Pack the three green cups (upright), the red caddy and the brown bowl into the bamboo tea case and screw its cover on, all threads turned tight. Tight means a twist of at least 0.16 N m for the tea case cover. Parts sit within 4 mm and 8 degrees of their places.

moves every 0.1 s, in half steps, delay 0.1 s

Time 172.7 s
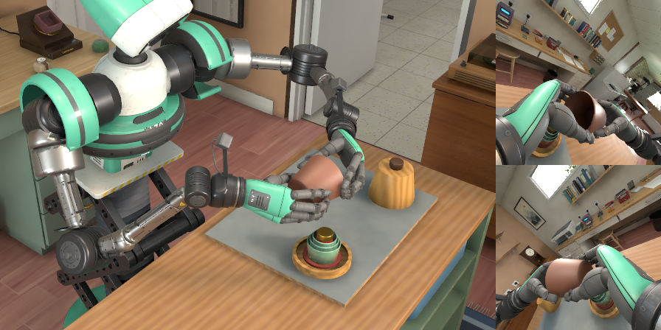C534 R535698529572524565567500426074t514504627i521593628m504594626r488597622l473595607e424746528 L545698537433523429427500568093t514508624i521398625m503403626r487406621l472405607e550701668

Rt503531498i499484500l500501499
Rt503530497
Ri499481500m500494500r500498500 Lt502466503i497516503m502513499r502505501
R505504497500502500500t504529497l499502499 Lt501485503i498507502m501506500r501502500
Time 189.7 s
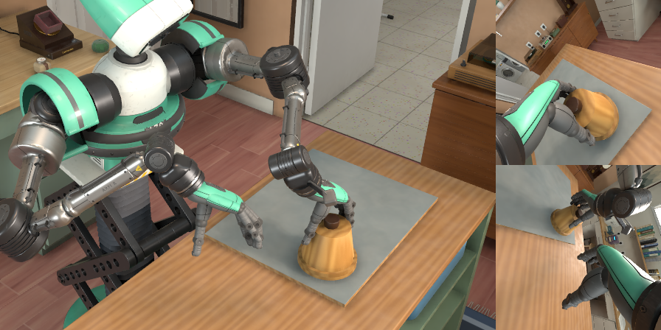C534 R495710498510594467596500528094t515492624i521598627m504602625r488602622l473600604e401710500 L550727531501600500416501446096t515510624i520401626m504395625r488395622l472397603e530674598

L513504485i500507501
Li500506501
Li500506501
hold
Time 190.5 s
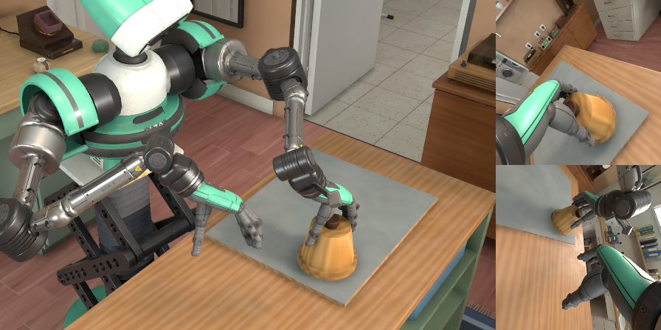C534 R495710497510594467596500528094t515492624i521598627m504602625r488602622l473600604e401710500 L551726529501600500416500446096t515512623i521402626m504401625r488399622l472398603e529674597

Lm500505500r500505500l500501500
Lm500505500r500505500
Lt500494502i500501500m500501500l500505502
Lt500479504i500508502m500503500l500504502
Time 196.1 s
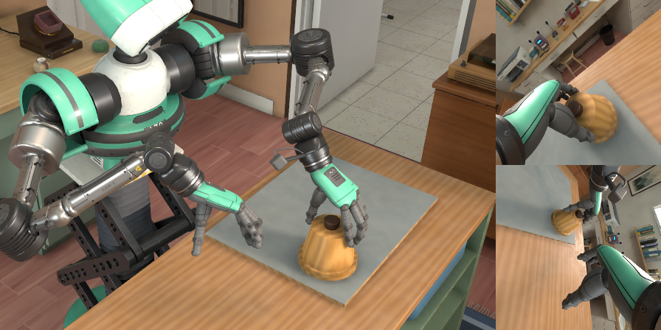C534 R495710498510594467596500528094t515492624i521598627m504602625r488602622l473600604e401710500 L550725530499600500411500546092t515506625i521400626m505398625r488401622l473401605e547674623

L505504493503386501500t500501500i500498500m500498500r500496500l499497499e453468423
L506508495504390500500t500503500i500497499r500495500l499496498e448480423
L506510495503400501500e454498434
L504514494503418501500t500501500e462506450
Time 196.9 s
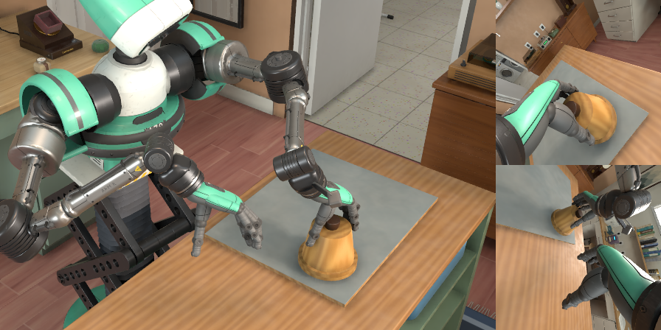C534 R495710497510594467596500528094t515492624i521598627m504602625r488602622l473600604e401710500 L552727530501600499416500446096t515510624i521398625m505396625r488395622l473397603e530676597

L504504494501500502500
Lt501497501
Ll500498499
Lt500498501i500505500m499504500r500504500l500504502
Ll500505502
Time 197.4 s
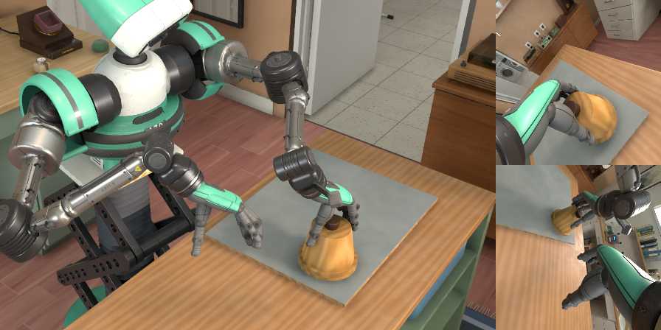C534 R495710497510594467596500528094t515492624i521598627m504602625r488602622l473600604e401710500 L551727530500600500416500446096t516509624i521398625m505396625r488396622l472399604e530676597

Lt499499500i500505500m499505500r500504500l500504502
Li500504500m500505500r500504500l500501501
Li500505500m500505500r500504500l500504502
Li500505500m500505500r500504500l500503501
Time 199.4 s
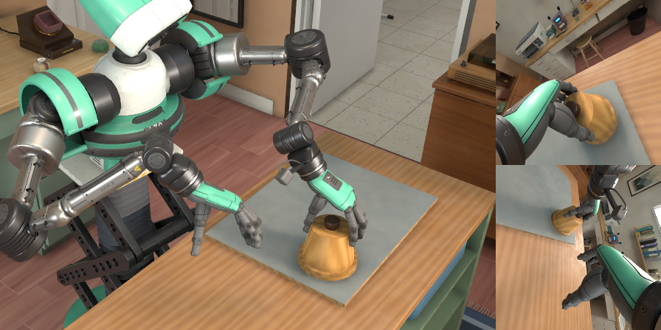C534 R495710497510594467596500528094t515492624i521598627m504602625r488602622l473600604e401710500 L550727529500600500416500554083t516504625i521406626m504406625r487412622l472409608e548673626

L506514499500600500500e525512581
L507512501498596501500
L510512502497594499500
L512512501497592499500
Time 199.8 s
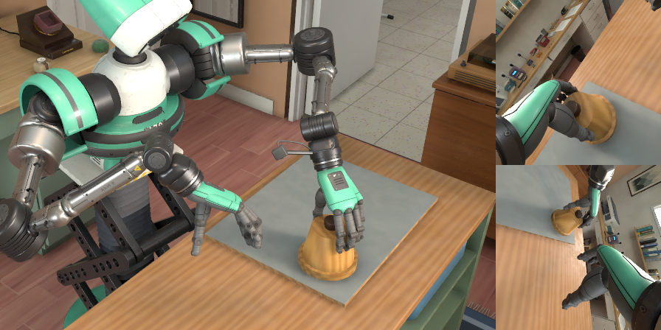C534 R495710497510594467596500528094t515492624i521598627m504602625r488602622l473600604e401710500 L550728530500600501472499596083t517504625i522406626m504406625r488411622l472409608e552679634

L512512501498590501500t496463500r500505500
L513512498498580501500
L513512498497568499500
L514512497497562499500e499506494
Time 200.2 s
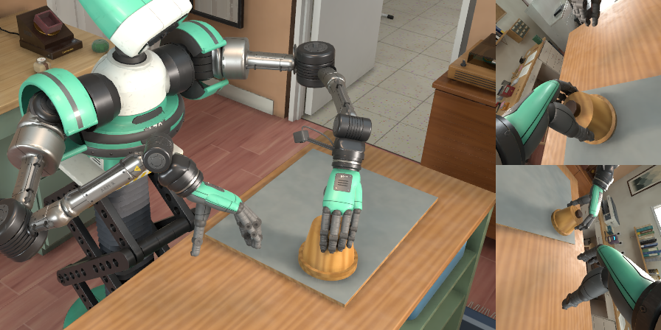C534 R495710497510594467596500528094t515492624i521598627m504602625r488602622l473600604e401710500 L549728530500600501532499595083t516504625i522406626m504405625r488411622l472409608e551687630

L516512496498560501500
L518512496498560501500
L517512494498560501500
L516512492498558501500
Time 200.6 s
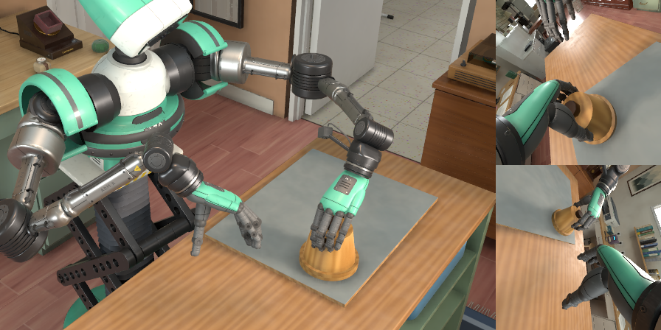C534 R495710497510594467596500528094t515492624i521598627m504602625r488602622l473600604e401710500 L550728530500600500569499572083t514504625i522406626m504405625r487411622l472409608e547689618

L517512489498556501500t500464500r501505500
L518512491498538501500
hold
L517512489
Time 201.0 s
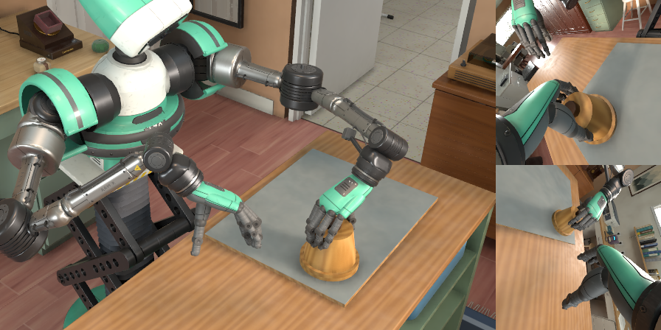C534 R495710497510594467596500528094t515492624i521598627m504602625r488602622l473600604e401710500 L550728531501600500588499547083t514504625i522406626m504405625r488411622l472409608e541689609

hold
L517512489t500472501i499518500m500510500r501504500
Lt500489501i499507500m500504500r500502500
Lt500501500i500499500m500499500r500499500
Lt500501500m500499500r500499500l500499500
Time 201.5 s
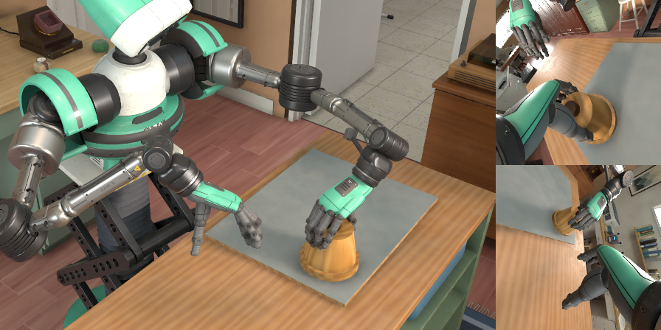C534 R495710497510594467596500528094t515492624i521598627m504602625r488602622l473600604e401710500 L551728531501600500589499546085t515504625i522405625m504404625r488410622l472409608e541689608

Lt499502500i500499501m500499500r500498500l500498499
Lt500502500i500499501m500499500r500498500l500497499
Lt500505499i500497500m500495500r500494500l500495498
Lt501506498i499494499m500493500r500489500l500492497
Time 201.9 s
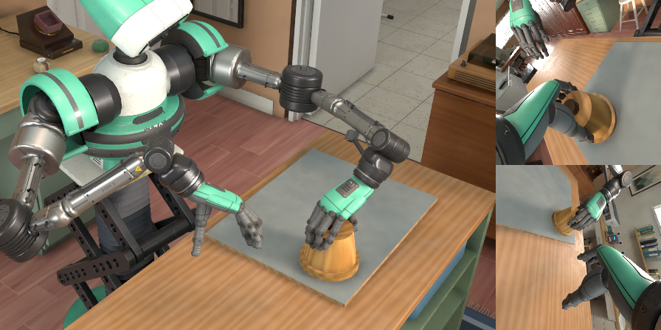C534 R495710497510594467596500528094t515492624i521598627m504602625r488602622l473600604e401710500 L551729531500600500589500546091t514507624i522401626m504401625r488407622l472408608e541689608

Lt501505498r500490500l500492496
Lt500502499m500498500r500493500l500493496
L510502488500498500500t500499501
L508494489500482500500t500498501e538484564
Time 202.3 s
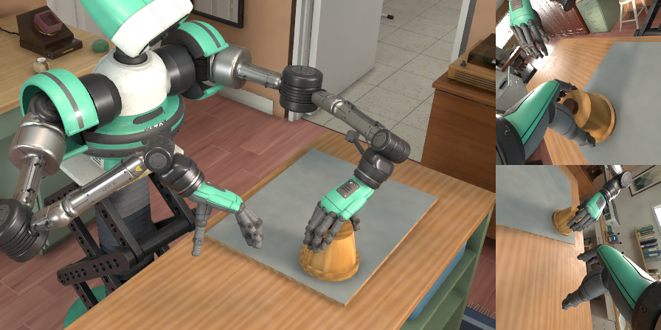C534 R495710497510594467596500528094t515492624i521598627m504602625r488602622l473600604e401710500 L551729531500600500589500546096t515513623i521395624m504395625r487395622l473400605e541689609

L507484492501460502500
L504484496503438501500
L501490497501422502500
L500498496501410502500e540468621
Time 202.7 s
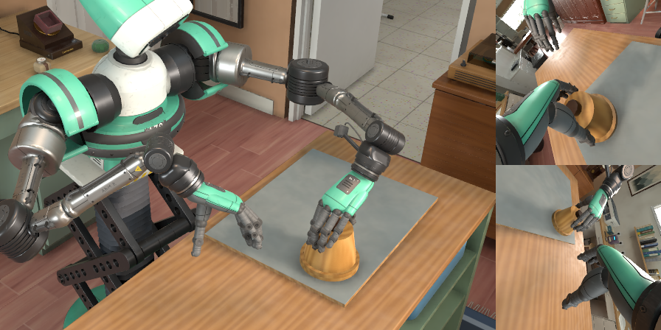C534 R495710497510594467596500528094t515492624i521598627m504602625r488602622l473600604e401710500 L551726530501600501568499573096t515511623i521395624m504395625r487395622l473400605e549687623

L499502494501404502500
L499506494499416503500
L499508494498432501500
L501510493500442500500e503456541
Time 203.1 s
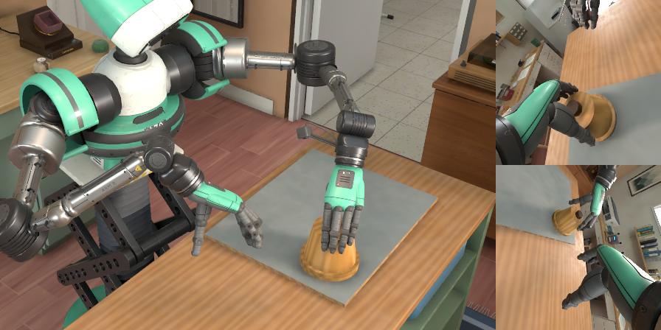C534 R495710497510594467596500528094t515492624i521598627m504602625r488602622l473600604e401710500 L550726531500600500512500599096t515511623i521395625m504395625r487395622l473400605e552682634

L503510492500446500500e500458531
L504508494501462502500e499464525
Le501478524
L504502494500496500500
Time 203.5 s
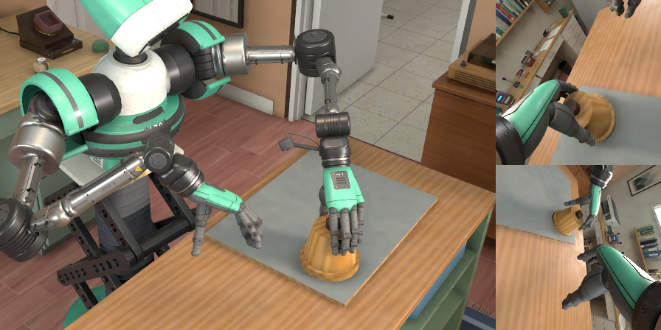C534 R495710497510594467596500528094t515492624i521598627m504602625r488602622l473600604e401710500 L550728530500600500479500598096t515511623i521395625m504395625r487395622l473400605e551677635

hold
hold
Lt500498500m500502500r500501500l499503501
Lt500495501i500503501m500505500r500505500l499505503
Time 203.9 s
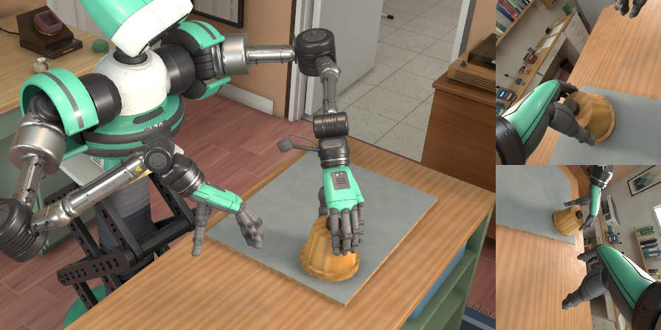C534 R495710497510594467596500528094t515492624i521598627m504602625r488602622l473600604e401710500 L550727530500600500479501598096t515511623i521395625m504395625r487395622l473400605e551677635

Lt500495501m500505500l499506503
Lt500493501i500503501m500505500r500504500l500505502
Li500505500m500505500r500505500
Lt500496500m500505500l500504501
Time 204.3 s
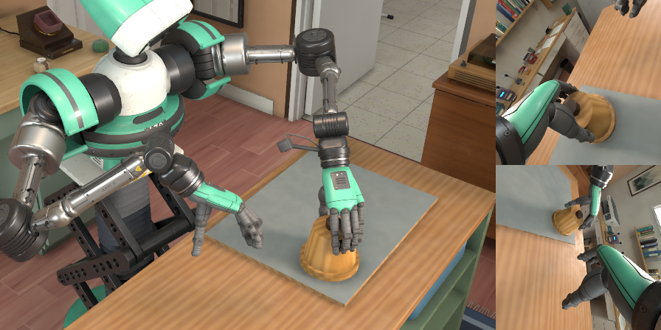C534 R495710497510594467596500528094t515492624i521598627m504602625r488602622l473600604e401710500 L550727530500600500479500598089t515504625i521399626m504401625r488400622l472408608e551677635

Lt500502499i500504499m500501500r500505500l500505501
Lt500498500i500501500m500501500r500504500l500499500
Lt500482502i500507502m500505501l500494498
Lt501468500i499515502m500509500
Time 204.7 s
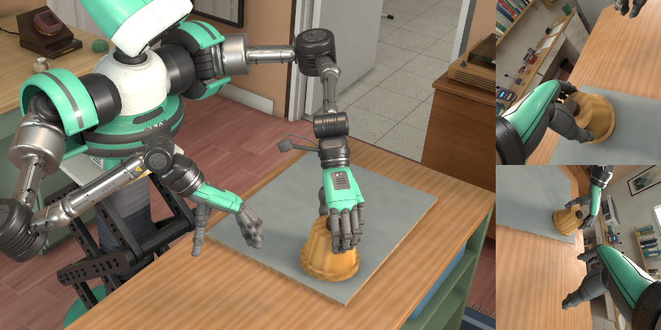C534 R495710497510594467596500528094t515492624i521598627m504602625r488602622l473600604e401710500 L550727530500600500479500598086t515503624i521402625m504402625r488406622l472410609e551677635

L504504498501502502500t501462498i499519502m500512500
L505508497501518502500
L505512497500536500500i500520501m500514499r500505500
L505514497500548500500
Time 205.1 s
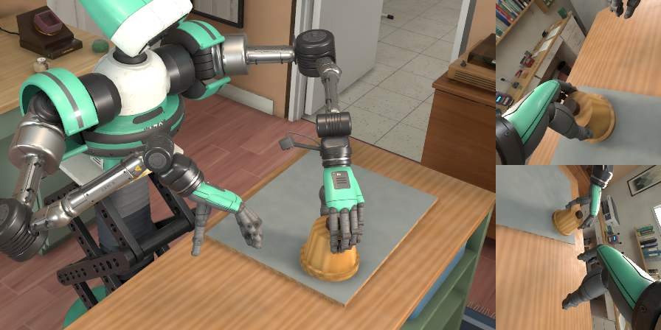C534 R495710498510594467596500528094t515492624i521598627m504602625r488602622l473600604e401710500 L550727530500600499491501600082t516500625i521403626m504402625r487407622l472406607e552679635

L505516497500552500500r500505500
L505516497500538500500
hold
Lt499463497m501512500r501502500
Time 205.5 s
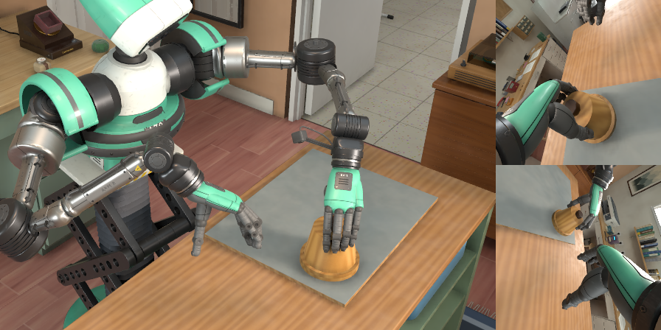C534 R495710497510594467596500528094t515492624i521598627m504602625r488602622l473600604e401710500 L550728530500600499516500599082t517500625i521404626m503403625r487408622l472406607e552683634

hold
L505516497500504500500
L505516497500520500500
L505516497501538502500t498464498m501513500e503502514
L506516499501550502500e502504504
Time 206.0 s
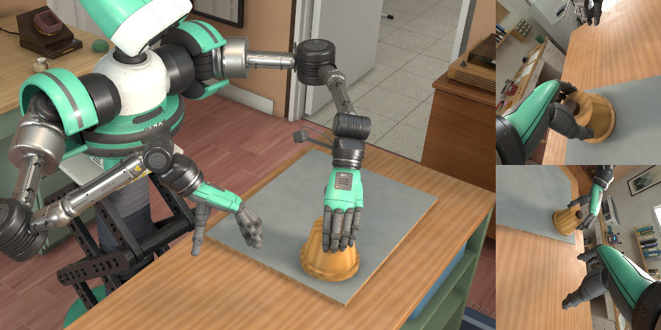C534 R495710498510594467596500528094t515492624i521598627m504602625r488602622l473600604e401710500 L550728531500600500525500597082t517500625i521403626m504402625r487408621l472406607e551685632

L506516499500554500500t497464497r500504500
L505516497500540500500
Lt495464497r501503500
Lt493464497m502513500r501500500
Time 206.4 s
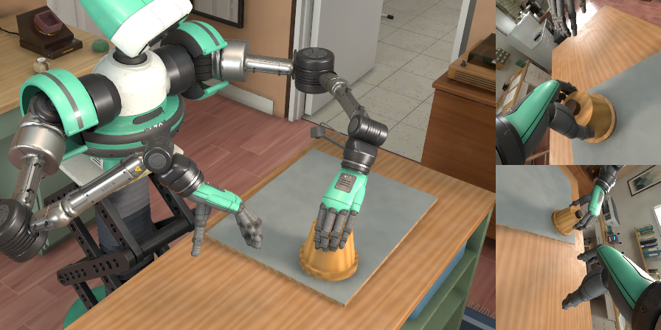C534 R495710497510594467596500528094t515492624i521598627m504602625r488602622l473600604e401710500 L550728531500600500552500586082t520500625i520403626m503403625r487409621l472406607e550687627

L507516496
Lt494470499i500518502m502511500
L507514496t496487500i500507501m501505500
L507510496t500501500i500499500m499500500r500501500
L507506496i500499500m500499500r500499500l500499500
L507502496t500502500i500499500m500498500r500498500l500498499
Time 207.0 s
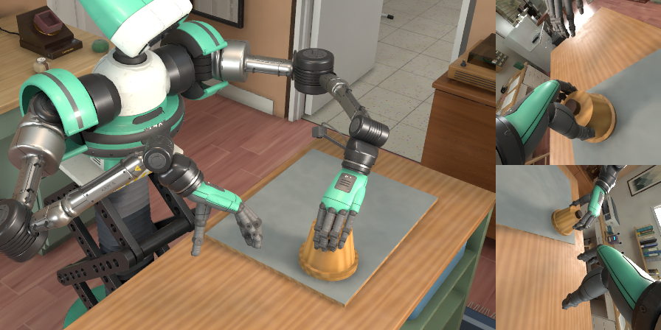C534 R495710497510594467596500528094t515492624i521598627m504602625r488602622l473600604e401710500 L550728531500600500552500585085t520501625i520401625m503401625r487408621l472406607e550687627

L507476496t499502500i500499500m500498500r500497500l500497499
L507444501t499505500i500498500m500496500r500495500l500496498
L510420511499496498500t498507499i500495499m501495500r500491500l500493497
L515418526499488494500t497506499i501497500m501497500r500492500l500493496e512444564
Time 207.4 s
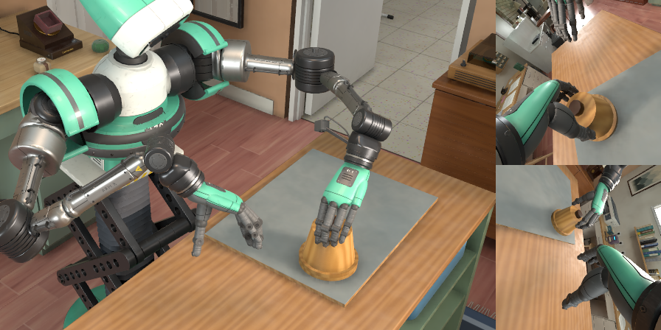C534 R495710497510594467596500528094t515492624i521598627m504602625r488602622l473600604e401710500 L551720532500600500552500585093t519506625i520398625m503398625r487403621l472402606e550683628

L519432533497476490500t497503499r500493500e512448588
L518452536496466488500t497502499r500497500l500498499e511454593
L518468540496462487500l499498499
L519474542497462486500
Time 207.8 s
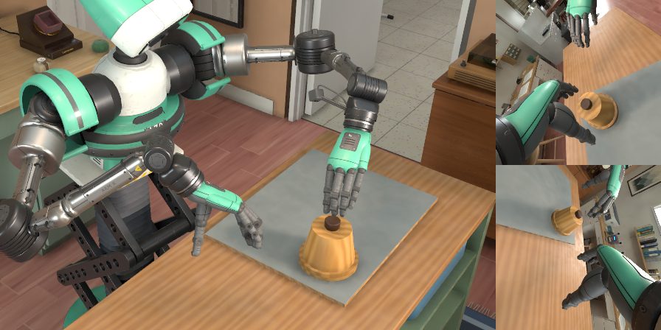C534 R495710497510594467596500528094t515492624i521598627m504602625r488602622l473600604e401710500 L554706540508600498535499594096t516510624i521396625m504396625r487395621l473398603e552675641

L520478539497464486500
L518480536496468488500
L515486526497474490500
L512492519499482494500
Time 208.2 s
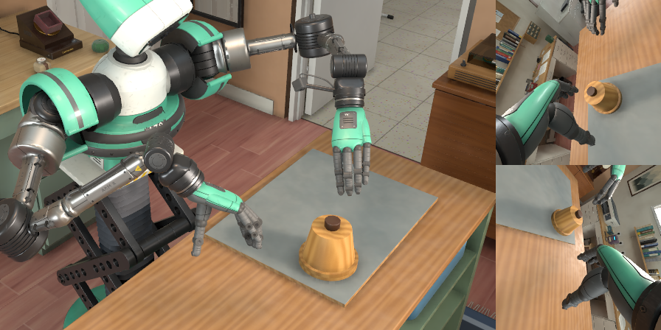C534 R495710497510594467596500528094t515492624i521598627m504602625r488602622l473600604e401710500 L558701549518598498510500599096t515511623i521396625m504396625r487395621l472396603e552672652

L509496509499490498500
L504500500500496500500
L503502496
hold
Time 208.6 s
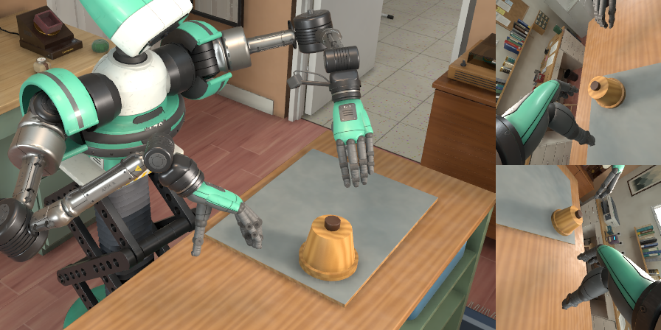C534 R495710497510594467596500528094t515492624i521598627m504602625r488602622l473600604e401710500 L559700551520598499503501600096t515511623i521396625m504396625r487395621l472396603e552672654

hold
hold
hold
hold
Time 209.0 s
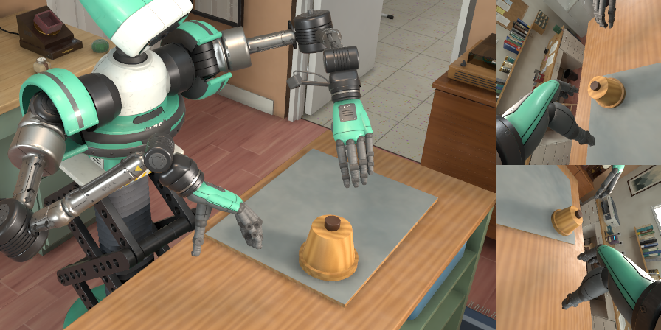C534 R495710497510594467596500528094t515492624i521598627m504602625r488602622l473600604e401710500 L559700551521598499503500600096t515511623i521396625m504396625r487395621l472396603e552672654

hold
hold
hold
hold
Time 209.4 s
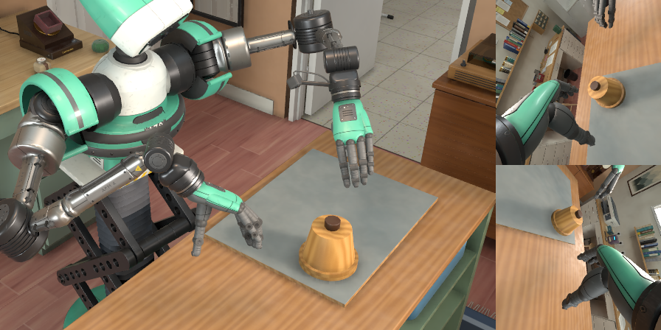C534 R495710497510594467596500528094t515492624i521598627m504602625r488602622l473600604e401710500 L559700551521598499503500600096t515511623i521396625m504396625r487395621l472396603e552672654

done
